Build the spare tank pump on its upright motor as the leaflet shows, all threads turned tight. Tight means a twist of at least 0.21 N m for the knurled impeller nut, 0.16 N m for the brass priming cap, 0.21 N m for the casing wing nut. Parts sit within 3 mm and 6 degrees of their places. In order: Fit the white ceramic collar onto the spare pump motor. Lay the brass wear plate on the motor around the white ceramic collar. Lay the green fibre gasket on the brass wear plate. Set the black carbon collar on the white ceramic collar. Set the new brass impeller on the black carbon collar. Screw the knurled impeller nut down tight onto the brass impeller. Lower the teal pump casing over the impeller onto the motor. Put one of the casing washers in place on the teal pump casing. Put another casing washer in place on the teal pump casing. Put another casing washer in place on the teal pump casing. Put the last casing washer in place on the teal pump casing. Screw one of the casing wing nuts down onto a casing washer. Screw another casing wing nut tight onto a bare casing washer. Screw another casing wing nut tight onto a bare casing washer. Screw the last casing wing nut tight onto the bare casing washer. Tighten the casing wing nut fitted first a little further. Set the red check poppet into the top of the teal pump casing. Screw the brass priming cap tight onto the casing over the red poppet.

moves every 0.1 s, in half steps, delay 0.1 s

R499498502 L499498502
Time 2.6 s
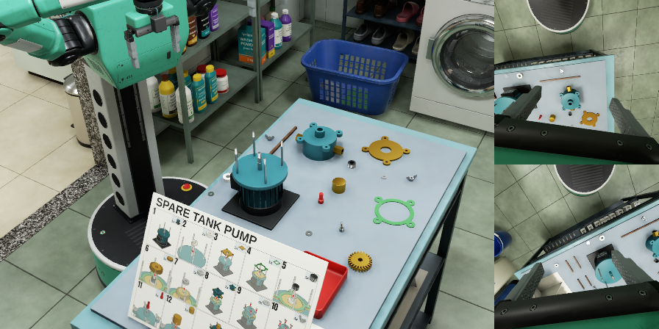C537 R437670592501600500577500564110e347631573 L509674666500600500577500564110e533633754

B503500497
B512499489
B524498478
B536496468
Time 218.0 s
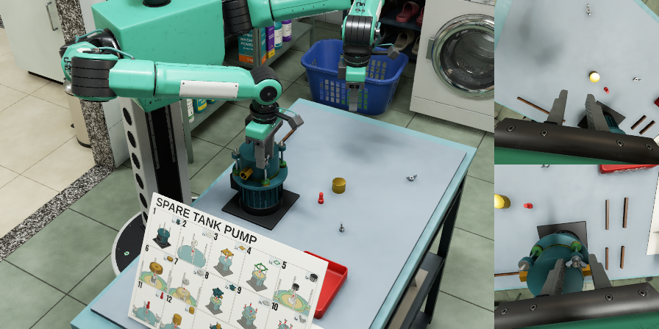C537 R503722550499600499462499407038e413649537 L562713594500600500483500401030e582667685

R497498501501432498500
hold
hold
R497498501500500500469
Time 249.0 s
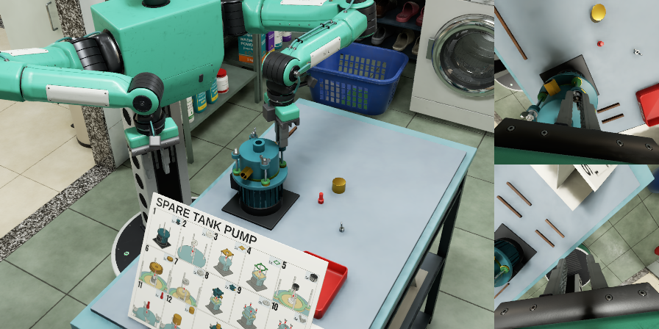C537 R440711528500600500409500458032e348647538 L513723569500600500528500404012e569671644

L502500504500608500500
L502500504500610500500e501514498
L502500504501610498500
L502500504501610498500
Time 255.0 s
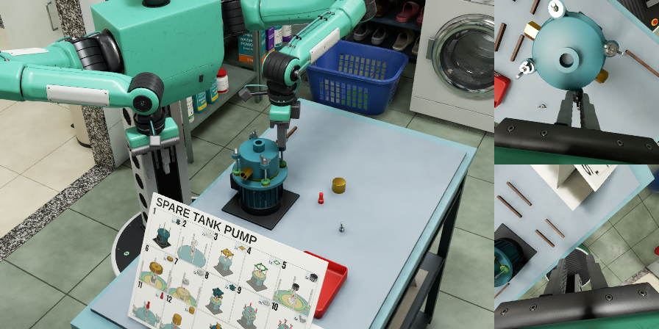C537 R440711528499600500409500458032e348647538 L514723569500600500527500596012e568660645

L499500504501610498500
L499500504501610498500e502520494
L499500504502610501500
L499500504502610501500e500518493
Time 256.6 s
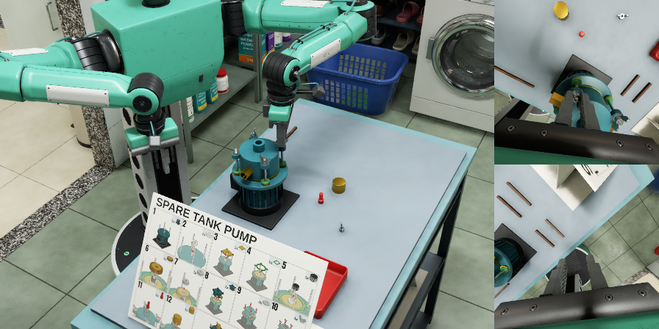C537 R440712528499600500409500458032e348647538 L513724569500600500470500405012e570673644

L502500504500610500500
L501500503500608500500e501512498
L501500503500608500500
L501500503500610500500
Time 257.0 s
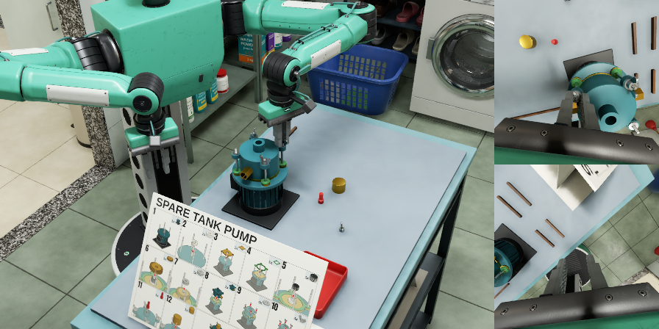C537 R440711528499600500409500458032e348647538 L513724569500600500411500454012e570675643

L501500503500610500500e499510497
L501500503500610500500
L501500503500602500526
L501500503500566500500
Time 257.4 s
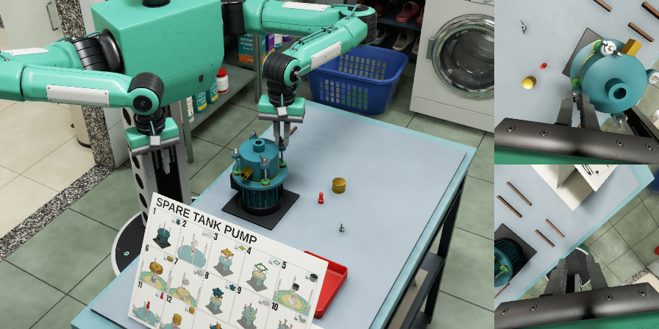C537 R440712528499600500409500458032e348647538 L513724569500600500405500531014e570677643

L501498503500526500500
hold
L499498502500492500500
L499498502500454500500e498492499
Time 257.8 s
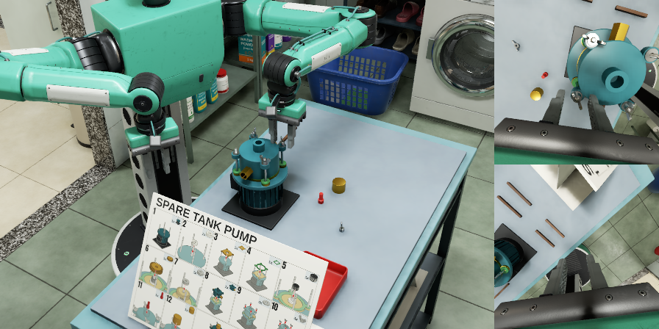C537 R440711528499600500409500458032e348647538 L514724569500600500413500549038e570678643

L501498503500414500500
L501498503498392499500
L501500503498388499500e498492499
L501498503500388500500
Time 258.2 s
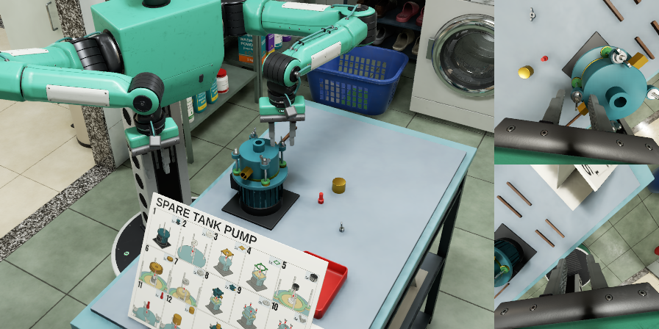C537 R440711528499600500409500458032e348647538 L513724569500600500400500490038e570677643

L499498504500388500500
L499498504500388500500e498492499
L501498503500388500500
L499498502500388500500e499484502
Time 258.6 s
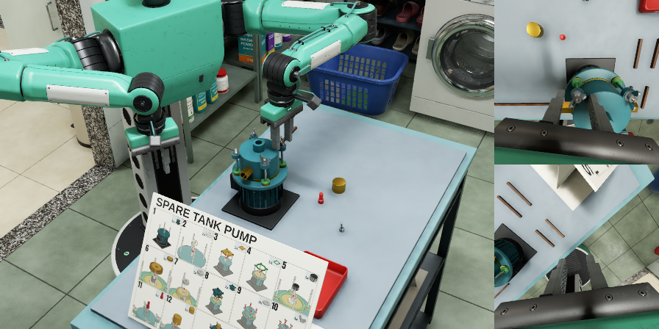C537 R440711528499600500409500458032e348647538 L513724569500600500431500427038e570675643

L499500502498388499500
L501496503498388499500
L501498503500388500500e498492499
L501498503500388500500
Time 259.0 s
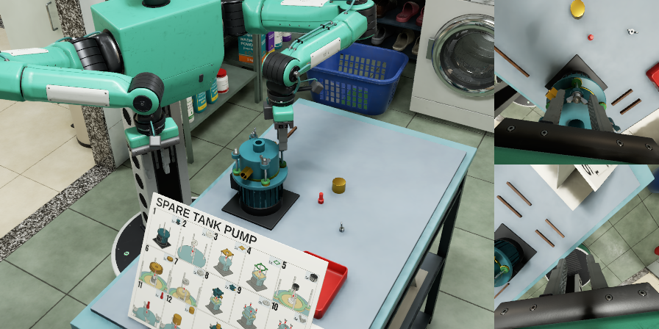C537 R440711528499600500409500458032e348647538 L514724569500600500515500401038e570672644

L499498502500396500500e497490498
L498498503500432500500
L501498503
hold
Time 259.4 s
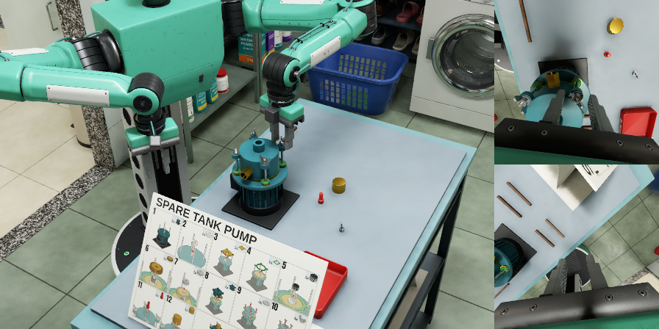C537 R440712528499600500409500458032e348647538 L513724569500600501569500427038e569670644

L501500503499500502469
hold
hold
hold
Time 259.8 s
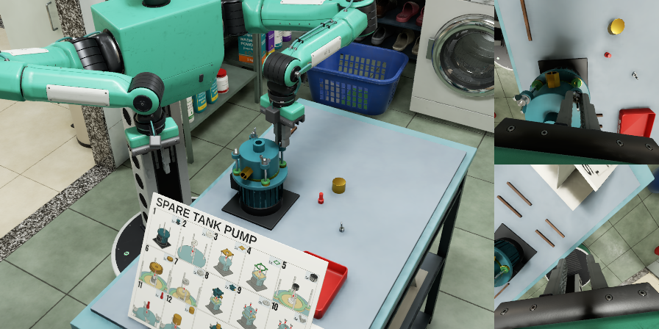C537 R440711528499600500409500458032e348647538 L514724569500600500569500428012e569670644

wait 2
L501498503500544500500
L501498503500586500500e497508493
L501498503500606500500
L499498504500600500500
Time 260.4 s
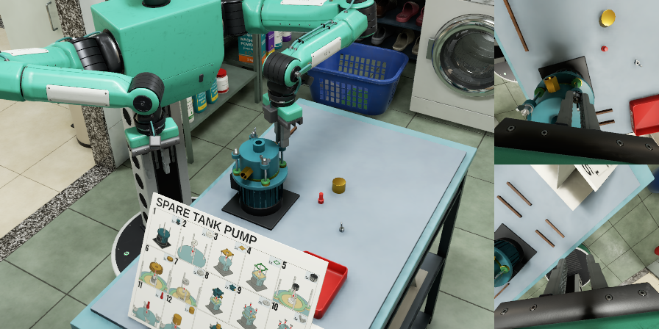C537 R440711528499600500409500458032e348647538 L514724569500600500545500411012e570671644

L499498504500564500500
L499498504500526500500
hold
hold
